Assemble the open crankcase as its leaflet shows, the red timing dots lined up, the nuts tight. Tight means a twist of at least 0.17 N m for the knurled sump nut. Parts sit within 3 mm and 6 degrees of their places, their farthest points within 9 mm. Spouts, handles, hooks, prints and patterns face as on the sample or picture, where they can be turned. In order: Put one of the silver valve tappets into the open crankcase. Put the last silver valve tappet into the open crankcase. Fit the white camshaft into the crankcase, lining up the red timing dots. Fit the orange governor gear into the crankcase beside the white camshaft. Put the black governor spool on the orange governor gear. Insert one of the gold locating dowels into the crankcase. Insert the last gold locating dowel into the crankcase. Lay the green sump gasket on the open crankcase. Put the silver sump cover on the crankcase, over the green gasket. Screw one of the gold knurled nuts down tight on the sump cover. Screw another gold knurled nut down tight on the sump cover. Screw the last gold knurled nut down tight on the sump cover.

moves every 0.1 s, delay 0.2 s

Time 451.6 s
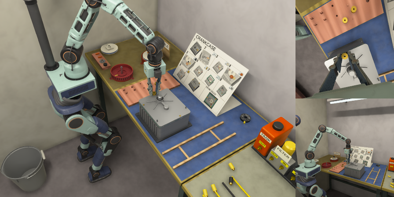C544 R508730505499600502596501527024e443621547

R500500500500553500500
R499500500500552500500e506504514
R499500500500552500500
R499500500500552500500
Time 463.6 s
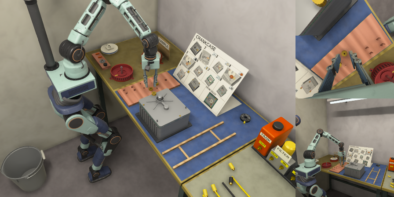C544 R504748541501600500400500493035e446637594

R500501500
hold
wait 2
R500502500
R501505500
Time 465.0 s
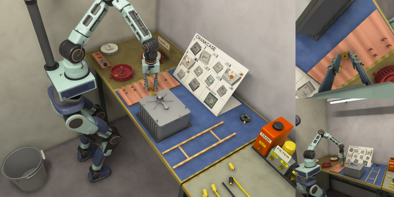C544 R505754541501600500400501494035e450640594

hold
R500500500
hold
hold
hold
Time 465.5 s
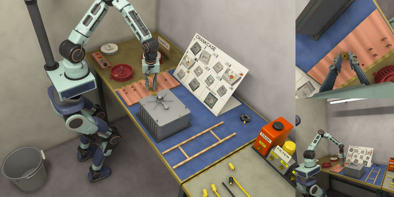C544 R505754541501600500400501494024e450640594

hold
hold
R500496500
R500490500500499500500
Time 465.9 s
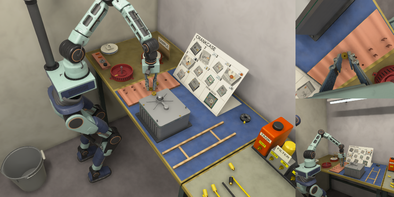C544 R505754541501600500400501494023e450640594

R501482498500496500500
R503477496500493501500e494493496
R508473490500488501500e498493491
R512473485500484501500e502492485
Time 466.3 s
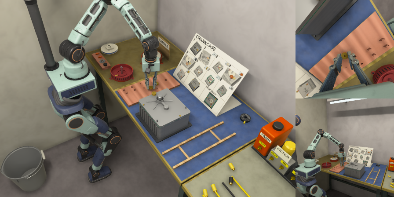C544 R505750541501600500400501491023e448638593

R515473479500482500500e505492480
R516475478500481500500e507494479
R516475478500481500500e508496479
R517476478500481500500
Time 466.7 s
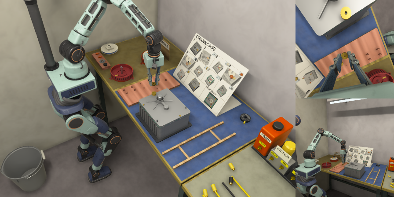C544 R509738534500600500405500469023e448634588

R518480476500481500500
R520486474500482501500
R521491472500482501500
R522495471500481500500
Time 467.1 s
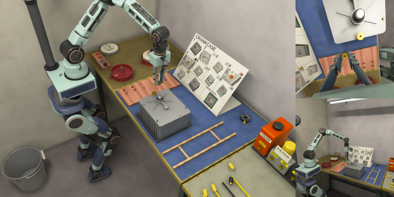C544 R517728525500600500418500443023e452633578

R522496471500481499500
R523496470500482499500
R523495470500481500500e520515473
R523496470500481500500e519517472
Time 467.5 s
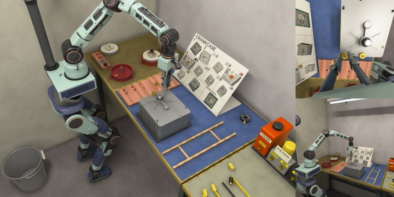C544 R526725512499600501437500423023e460637566

R523497470500481500500e517518469
R522496470500482499500e515519467
R523496470500482499500
R523496470500481499500
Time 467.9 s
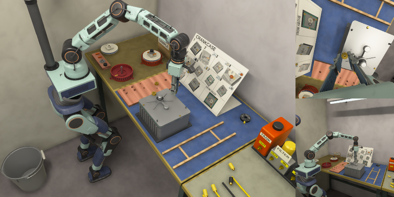C544 R536723499498600501461500408023e469644553

R523497471500482500500
R521498474500484500500
R515503482500488499500
R509506489500492499500
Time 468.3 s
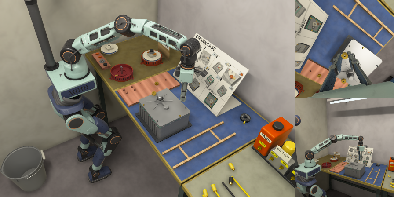C544 R546721486498600501487501401023e475656535

R505505496500496499500
R502505498
hold
hold
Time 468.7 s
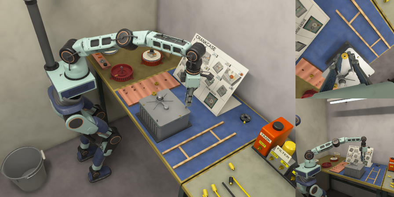C544 R550723480499600501501501400023e476665525

hold
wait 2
R499503500
R498505500
R497507499
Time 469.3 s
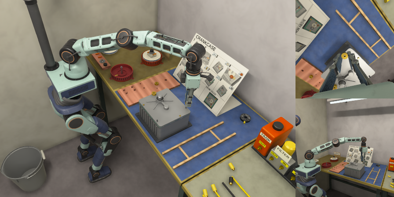C544 R550724480499600501500501400023e476665525

R496508499
R497507499
R499505500
R500505500
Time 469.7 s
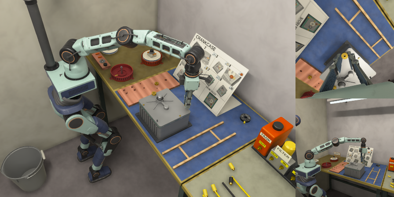C544 R549727480499600501500501400023e476663528

R500507500
R501507500
R501504501
hold
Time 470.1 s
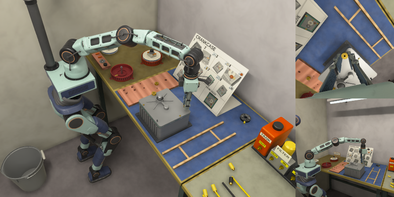C544 R548729480499600501500501400023e476663529

hold
R501504501500515500500
R501504501500532500500
R501504501500544500500
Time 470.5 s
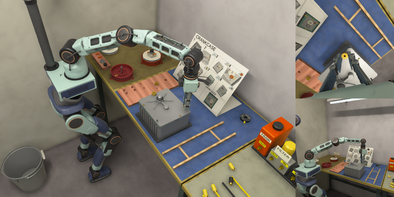C544 R548729480499600501500501400023e476663528

R501503501500552500500
R501503501500555500500e504505506
R501503501499555500500
R501503501499556500500
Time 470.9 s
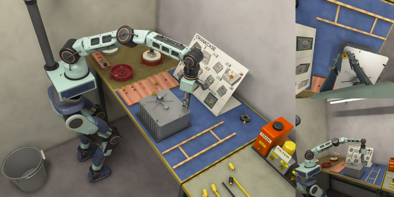C544 R548729480499600502443501418023e477664529

R501502501499556500500
R501502501500556500500
R501502501500556500500
R501502501500556500500
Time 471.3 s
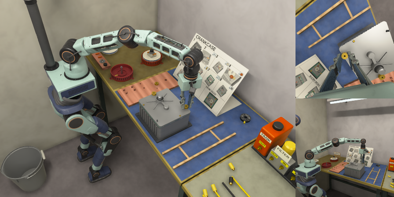C544 R548729480499600502401500485023e478665531

R501501501500556500500e502506504
R501501501500556500500
R501501501499554500500
R501501501499548500500
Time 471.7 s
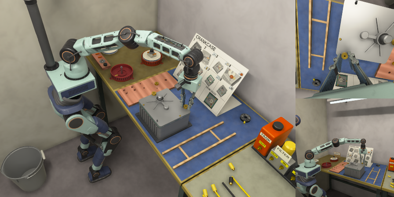C544 R548729480500600502422499562023e479666531

R501500501500536500510
R501500501500507500500
R501500501499477500500
R500500500499458500500e501499503
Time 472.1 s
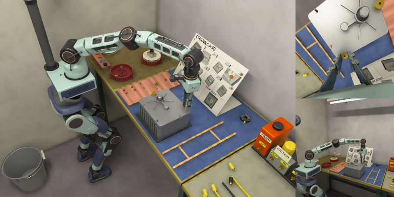C544 R548729480499600502480498598024e479668531

R500500500500449500500
R500501499501446500500
R500500499500445500500
R500499500500444500500
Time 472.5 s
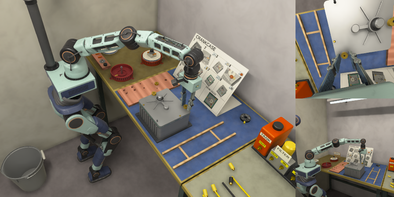C544 R549730480499600501433499574033e479667532

R500500501500444500500
R500500499500444500500
R500500499500444501500e499501498
R500500500500445501500
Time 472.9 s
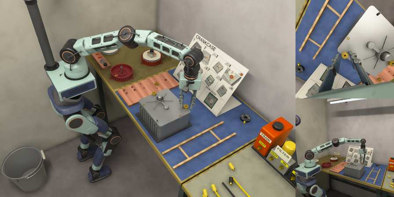C544 R549730480500600502400500502033e478665531

R500501501500445501500
R499499500500445500500
R499500500500445500500
R500501500500445500500
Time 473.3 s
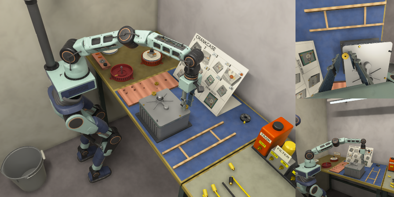C544 R549730480499600501431500427033e478665530

R501500500500444500500e500500498
R500499500500444500500
R500500500500445501500
R500500500500445501500
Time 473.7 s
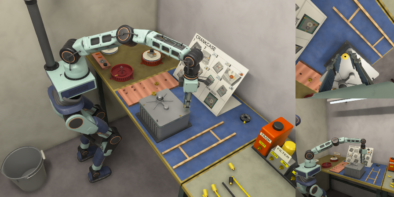C544 R549729480500600501507501400033e477663529

R500501499500445500500
R500500500500444500500
R500500500500444500500
R500500500500444500500
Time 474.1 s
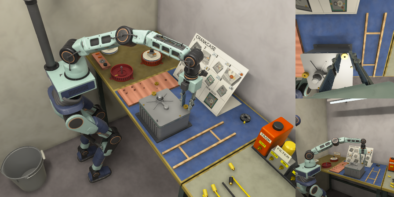C544 R549730480499600501578501437033e476662527

R500500500500445500500
R500500500500445500500e499499498
R500500500500447500500
R500500501500462500500
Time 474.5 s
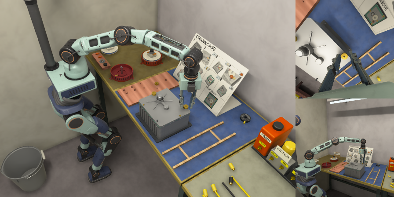C544 R548730480500600501599500515033e474660525

R500500500500478500500
R500500500500485500500
R500500500500487500500
R499501500500488501500e496498490
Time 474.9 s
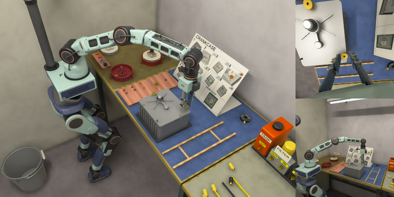C544 R549730480500600501575499567033e474660525

R500501499500497500480e493496486
R501499499500516499500e496497492
R500499501500535500500
R501500501500547500500
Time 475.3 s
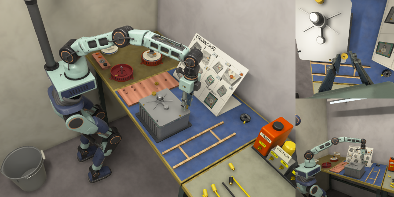C544 R549730480499600501564499577032e472659521

R501500501500553500500
R501500501500555500500
R501499502500556500500
R501499502500556500500
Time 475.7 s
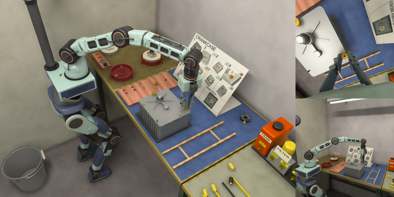C544 R548730480499600501597500524022e472659522

R501499502500556499500
R502499502500556499500
R502499501500556500500
R502499501500555500500
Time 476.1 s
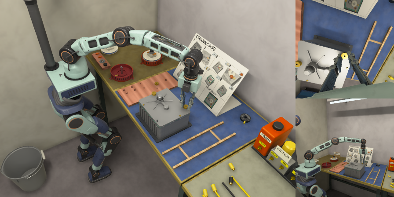C544 R548730480499600501583501444022e473659523

R502499501499556500500e504503508
R502499501499555500500
R502499501499555500500
R502499501499555499500
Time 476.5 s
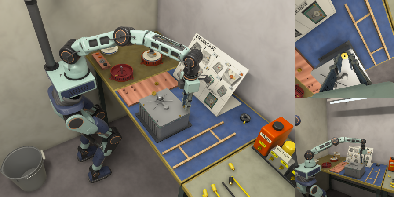C544 R548730480499600502514502401022e474660525

R502499500499555499500
R502499500499556499500
R502499500499556499500
R502499500499556500500
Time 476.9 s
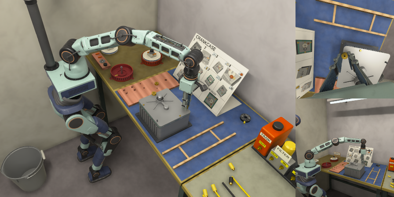C544 R548730480499600502437501422022e475662527

R502499500499555500500e504506505
R502499500499556500500
R501499500499556500500
R501499500499555500500
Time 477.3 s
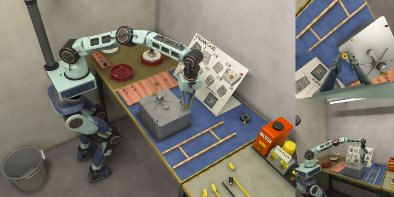C544 R548730480499600503400500494022e476663528

R501499500499556500500
R501499500499555500500
R501499500499553500500
R500499500499546500500
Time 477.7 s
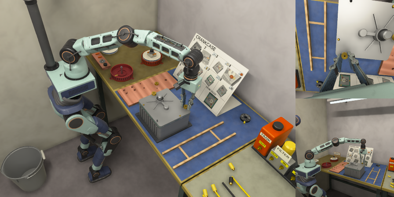C544 R548730480500600502428498569022e477664530

R500499500500532500500
R500499500500516500500
hold
hold
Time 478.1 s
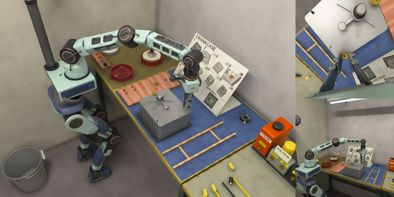C544 R549730480500600502485498599022e478665531

hold
hold
R500498501
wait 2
R500498500500485500511
R500498500500468500500e500502499
R500498500500455500500
